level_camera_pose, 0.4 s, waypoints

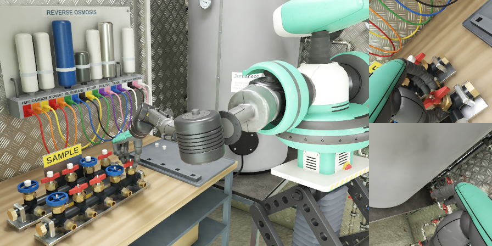R 553 196 1394, 0 100 -1, -13 1 99, 96, tips 15 -12 123, 21 106 124, 4 106 125, -13 107 122, -28 104 102. L -173 487 1029, -3 100 1, 75 4 -66, 29, tips 15 -25 124, 24 -69 125, 7 -69 125, -10 -40 63, -21 -39 57. Base. Camera 597, 0 32 95, 100 -1 0
R638549598500600499487501599096t500500500i500500500m500500500r500500500l500500500 L457622507497600501575504434029t500500500i500500500m500500500r500500500l500500500 B500500500

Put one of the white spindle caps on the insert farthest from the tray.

L457619508497600502575504434029r500500503l500500503
